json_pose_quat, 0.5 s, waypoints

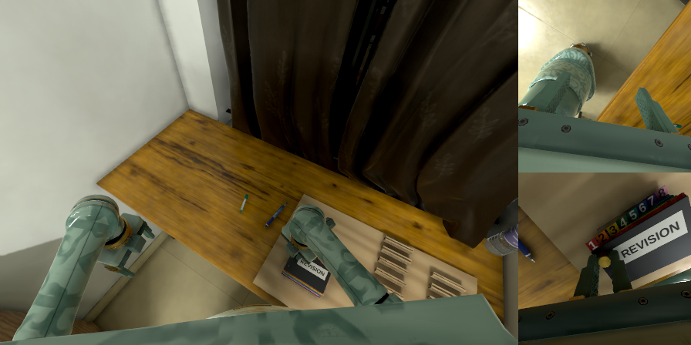R 311 -140 828, 0 0 -100, -83 -56 0, 17. L 313 289 932, 0 1 -100, 95 -31 -1, 91. Base. Camera 96 -6 1541, 60 -5 -80, -9 -100 0
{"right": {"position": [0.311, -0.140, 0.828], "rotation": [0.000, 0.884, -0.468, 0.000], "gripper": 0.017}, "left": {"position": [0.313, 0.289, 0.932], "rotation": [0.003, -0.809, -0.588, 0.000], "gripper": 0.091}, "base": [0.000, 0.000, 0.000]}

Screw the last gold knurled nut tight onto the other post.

{"right": {"position": [0.312, -0.140, 0.832], "rotation": [0.000, 0.884, -0.467, 0.000], "gripper": 0.030}, "left": {"position": [0.312, 0.289, 0.932]}}
